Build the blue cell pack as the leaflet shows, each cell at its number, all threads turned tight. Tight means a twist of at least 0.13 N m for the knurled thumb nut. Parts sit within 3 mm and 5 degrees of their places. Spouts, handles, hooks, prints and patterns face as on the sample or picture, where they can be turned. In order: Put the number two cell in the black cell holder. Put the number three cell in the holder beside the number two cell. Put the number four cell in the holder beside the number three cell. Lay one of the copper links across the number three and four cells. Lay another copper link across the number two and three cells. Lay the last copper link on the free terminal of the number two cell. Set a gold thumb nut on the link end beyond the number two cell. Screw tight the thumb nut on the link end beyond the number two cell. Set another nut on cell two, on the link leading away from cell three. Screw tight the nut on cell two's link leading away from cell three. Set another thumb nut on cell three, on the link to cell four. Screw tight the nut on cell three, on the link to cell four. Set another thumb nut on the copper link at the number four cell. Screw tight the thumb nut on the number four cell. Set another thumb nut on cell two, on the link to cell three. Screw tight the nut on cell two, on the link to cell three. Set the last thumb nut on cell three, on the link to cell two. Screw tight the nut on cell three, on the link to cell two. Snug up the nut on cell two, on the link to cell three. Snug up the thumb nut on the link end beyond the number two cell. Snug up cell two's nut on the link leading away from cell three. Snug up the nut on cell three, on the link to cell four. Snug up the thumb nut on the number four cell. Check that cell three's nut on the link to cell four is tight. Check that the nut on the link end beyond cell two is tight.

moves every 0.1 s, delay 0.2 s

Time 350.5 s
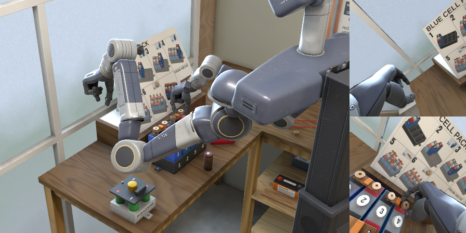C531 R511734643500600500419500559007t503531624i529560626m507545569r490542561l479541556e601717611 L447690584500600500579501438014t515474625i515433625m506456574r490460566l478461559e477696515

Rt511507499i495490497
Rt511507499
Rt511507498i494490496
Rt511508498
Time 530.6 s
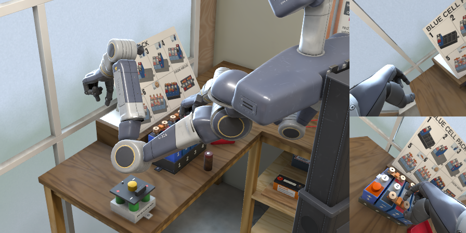C531 R520735620500600500420500560010t504529624i527562625m507545570r490542562l479541556e609724605 L447690584500600500579501438014t515474625i515433625m506456574r490460566l478461559e477696515

Rt510513498i493486496
Rt511507499
Ri495491497
Rt510506499
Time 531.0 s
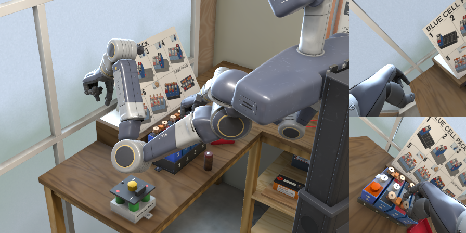C531 R520735621500600500420500560000t504537624i527556625m507545570r490542562l479541556e609724605 L447690584500600500579501438014t515474625i515433625m506456574r490460566l478461559e477696515

Rt510507498i495491496
Rt511507498i495491496
Rt511508497i494491495
Rt511509497
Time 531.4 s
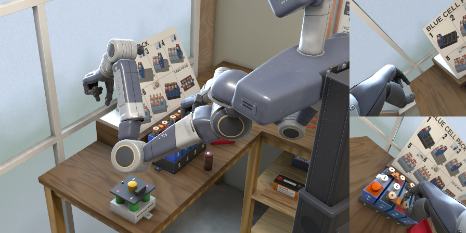C531 R520735621500600500420500560001t506535624i525558625m507545570r490542562l479541556e609724605 L447690584500600500579501438014t515474625i515433625m506456574r490460566l478461559e477696515

Ri496489496
Rt509511497i497489496
Rt503498500i498500500
Rt501496500i499503499
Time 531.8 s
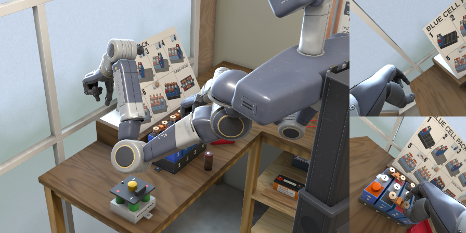C531 R520735620500600500420500560006t510532624i520561625m507545570r490542562l479541556e609724605 L447690584500600500579501438014t515474625i515433625m506456574r490460566l478461559e477696515

Rt500494499i501504499
Rt498496500i503502500
Rt494500500i507500500
Rt490504500i509496500
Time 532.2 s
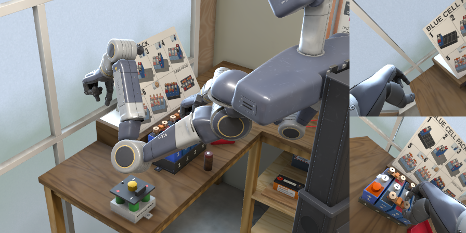C531 R520735620500600500420500560012t512528624i519564624m507545570r490542562l479541556e609724605 L447690584500600500579501438014t515474625i515433625m506456574r490460566l478461559e477696515

Rt490507500i509494500
Rt495507500i505493500
Rt503509500i499491499
Rt509512499i494487496
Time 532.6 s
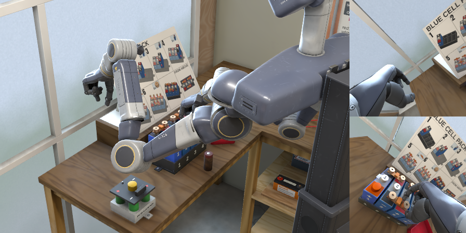C531 R520735621500600500420500560007t501531624i529561625m507545570r490542562l479541556e609724605 L447690584500600500579501438014t515474625i515433625m506456574r490460566l478461559e477696515

Rt510512498i492485495
Rt510506499i495491496
Ri495491497
hold
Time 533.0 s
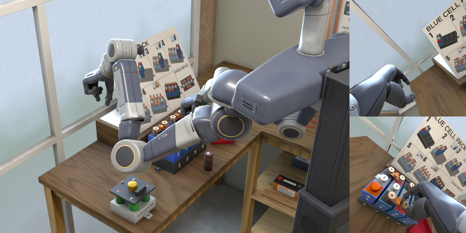C531 R520735621500600500420500560000t504538624i527556625m507545570r490542562l479541556e609724605 L447690584500600500579501438014t515474625i515433625m506456574r490460566l478461559e477696515

hold
Ri496491496
Rt510507499
Ri496491496
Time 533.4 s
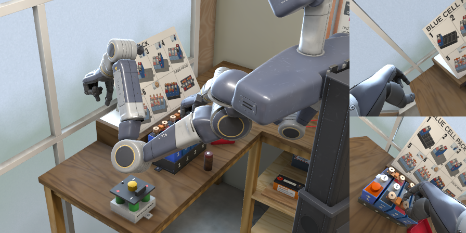C531 R520735621500600500420500560000t505536624i526557625m507545570r490542562l479541556e609724605 L447690584500600500579501438014t515474625i515433625m506456574r490460566l478461559e477696515

Rt510507498i496491496
hold
Rt500497500i501501500
Rt498495500i503503499
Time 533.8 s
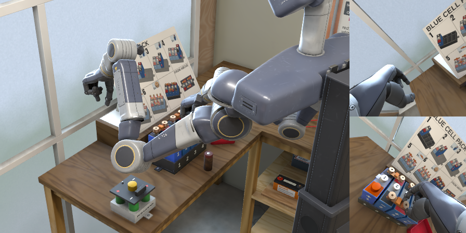C531 R520735621500600500420500560001t505536624i524558625m507545570r490542562l479541556e609724605 L447690584500600500579501438014t515474625i515433625m506456574r490460566l478461559e477696515

hold
Rt497498500i503501499
Rt496501500i503499500
Rt496502500i503498500
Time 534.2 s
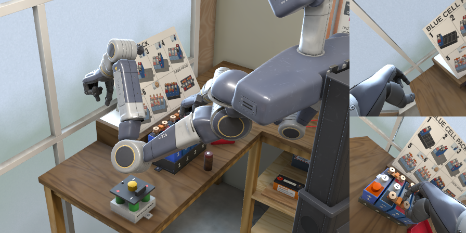C531 R520735620500600500420500560007t504531624i527561624m507545570r490542562l479541556e609724605 L447690584500600500579501438014t515474625i515433625m506456574r490460566l478461559e477696515

Rt498504500i502497500
Rt503506500i499494499
Rt508509499i495490498
Rt511511498i493487496
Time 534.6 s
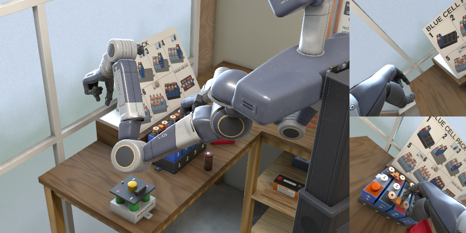C531 R520735621500600500420500560004t500534624i530559624m507545570r490542562l479541556e609724605 L447690584500600500579500438014t515474625i515433625m506456574r490460566l478461559e477696515

Rt510506499i494490497
Ri495491497
hold
Ri496491497
Rt509507499
hold
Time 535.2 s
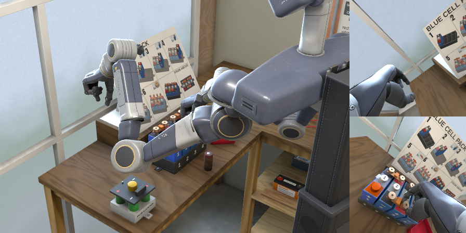C531 R520735621500600500420500560000t505536624i526557625m507545570r490542562l479541556e609724605 L447690584500600500579501438014t515474625i515433625m506456574r490460566l478461559e477696515

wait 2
Rt509507499
Rt507509498i497490496
Rt502503499i499496497
Rt498497500i503502499
Rt498495500i503503499
Rt501494500i500505500
Rt505493500i494506500
Rt510494500i490506500
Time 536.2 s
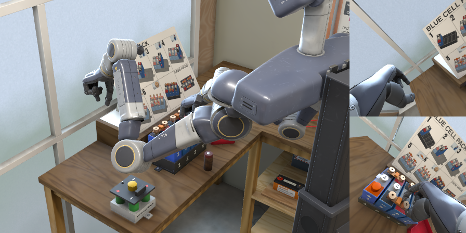C531 R520735621500600500420500560004t503533624i528559624m507545570r490542562l479541556e609724605 L447690584500600500579501438014t515474625i515433625m506456574r490460566l478461559e477696515

Rt510496500i490504500
Rt500501500i500500501m500500501
Rt503500501i497502502m499499504r500498503l500499502
Ri497501501r500498504l500498503
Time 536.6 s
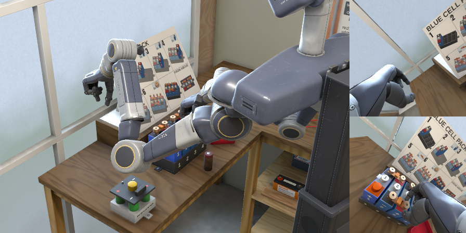C531 R520735620500600500420500560014t513527624i518565624m507545570r490542562l479541556e609724605 L447690584500600500579501438014t515474625i515433625m506456574r490460566l478461559e477696515

Rt504504500m499499503
Rt502506500i498495500
Rl501500501
Rt500501500i500495500m500500501
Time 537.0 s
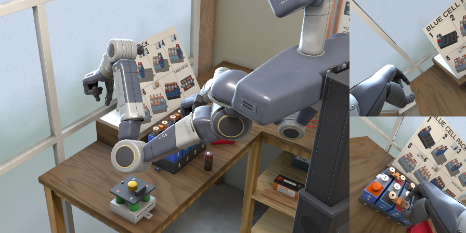C531 R520735620500600500420500560011t514529624i515567625m506544574r490540566l478539559e609724605 L447690584500600500579501438014t515474625i515433625m506456574r490460566l478461559e477696515

hold
Rt501505498i501494498m501500500
Rt501510497i501490497m500500497r500500497l500500498
Rt502513496i502488496
Rt501512497m500500497r500500497l501500497
Rm500500497r500500497l501501497
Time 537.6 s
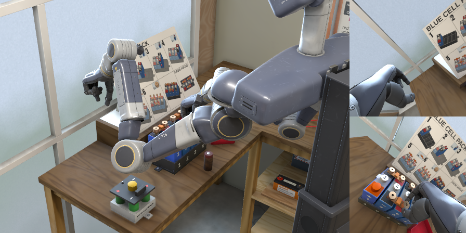C531 R520735620500600500420500560006t515532624i515562625m506544573r490540565l479539559e609724605 L447690584500600500579501438014t515474625i515433625m506456574r490460566l478461559e477696515

Rm500500497r500500497
Rm500500497l500500498
Rm500500497r500500497l500500498
hold
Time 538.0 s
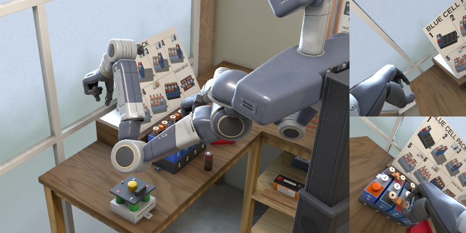C531 R520735620500600500420500560006t515532624i516562625m506544569r490540561l479540555e609724605 L447690584500600500579501438014t515474625i515433625m506456574r490460566l478461559e477696515

Rm500500497r500501497l500501498
hold
Rm500500497r500501498l500501498
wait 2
Rm500501498r500501499l500501499
hold
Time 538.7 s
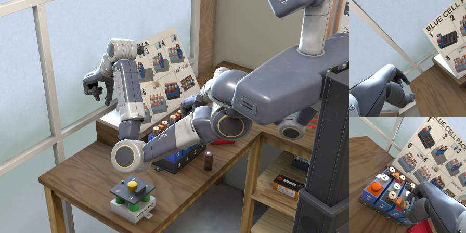C531 R520735620500600500420500560006t515532624i516562625m506544564r490541557l478541551e609724605 L447690584500600500579501438014t515474625i515433625m506456574r490460566l478461559e477696515

hold
Rr499502499
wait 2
Rt501506498i501494498m500500501r500499501l500500501
Rt500496500i500504500m500500502r501498502l500499502
Rt498495500i501505500m500500503r501498503
Rt494497500i506503500r500499503l501499502
Rt489502500i511498500m500499503l501500502
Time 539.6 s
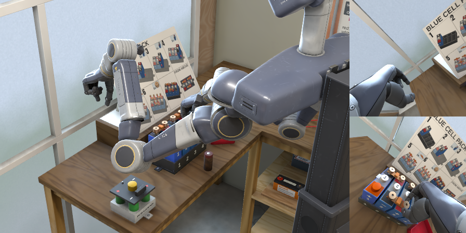C531 R520735620500600500420500560009t515530624i516564625m506545563r490542557l478541552e609724605 L447690584500600500579501438014t515474625i515433625m506456574r490460566l478461559e477696515

Rt487506500i512494500r500500502
Rt491507500i508493500
Rt499509500i502492499m500500501l500500501
Rt507511499i496489497r500500501
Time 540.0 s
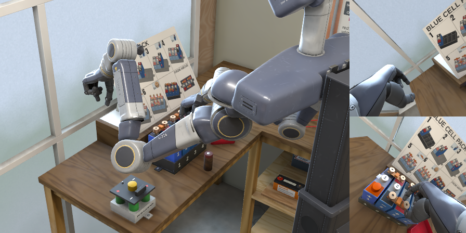C531 R520735620500600500420500560007t503531624i528562625m506544567r490541560l478541554e609724605 L447690584500600500579501438014t515474625i515433625m506456574r490460566l478461559e477696515

Rt510512498i493486496m500500501
Rt511507499i494490497r500500501
Rt510507499m500500501
Rt510507498i495491496l500500501
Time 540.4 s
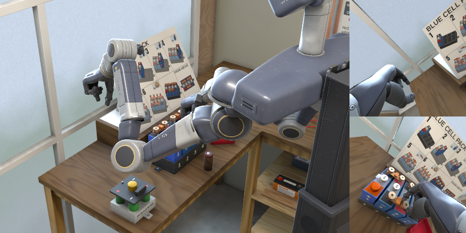C531 R520735621500600500420500560000t504538624i527557625m506544568r490541561l478541555e609724605 L448690584500600500579501438014t515474625i515433625m506456574r490460566l478461559e477696515

Rt511508498i495491496
Rt512508497i494491496
Rt513509497r500500501
Rt513510496i495490496
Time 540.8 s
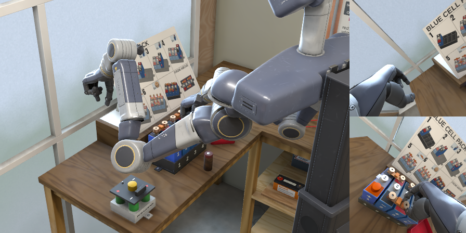C531 R520735620500600500420500560001t505536624i523559625m506544568r490541561l478541556e609724605 L447690584500600500579501438014t515474625i515433625m506456574r490460566l478461559e477696515

Rt513512496
hold
Rt507498500i498502500m500500501
Rt507496500i499505500
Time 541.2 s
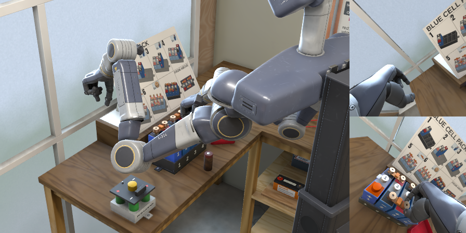C531 R520735620500600500420500560005t510533624i517561625m506544568r490541562l478541556e609724605 L447690584500600500579501438014t515474625i515433625m506456574r490460566l478461559e477696515

Rt505495500i499505500
Rt498497500i503503500
Rt490500500i508499500
Rt486505500i513495500
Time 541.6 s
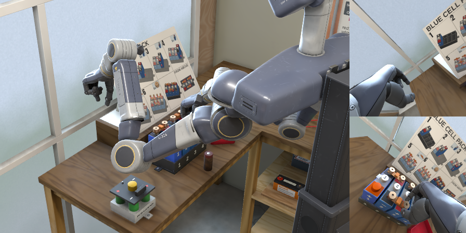C531 R520735620500600500420500560012t516528624i515566625m506544569r490541562l478541556e609724605 L447690584500600500579501438014t515474625i515433625m506456574r490460566l478461559e477696515

Rt487507500i512493500
Rt495509500i505492499
Rt504511499i498490498
Rt510513498i493486496
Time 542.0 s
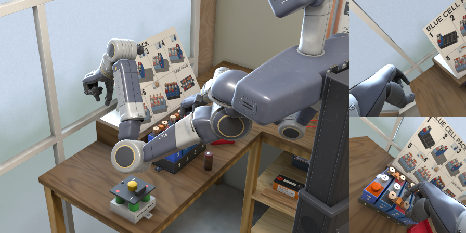C531 R520735620500600500420500560006t501532624i529561626m506544569r490541562l478541556e609724605 L447690584500600500579501438014t515474625i515433625m506456574r490460566l478461559e477696515

Rt512508499i494489497
Ri495491497
hold
Rt511507498i495491496
Rt512507498i494490496
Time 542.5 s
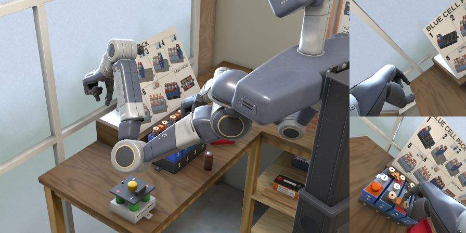C531 R520735621500600500420500560000t504538624i526558626m506544569r490541562l478541556e609724605 L447690584500600500579501438014t515474625i515433625m506456574r490460566l478461559e477696515

Rt513508497i494490495
Rt513508497i495490496
Rt514509497i496489496
hold
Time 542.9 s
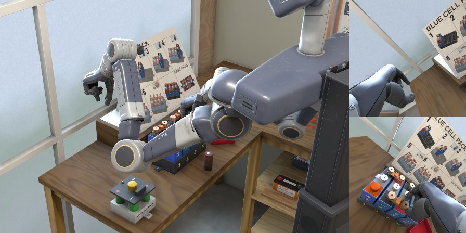C531 R520735621500600500420500560000t505537623i521560626m506544569r490541562l478541556e609724605 L447690584500600500579500438014t515474625i515433625m506456574r490460566l478461559e477696515

Rt510508498
Rt509503499i500495498
Rt507494501i499504500
Rt508490501i499507500
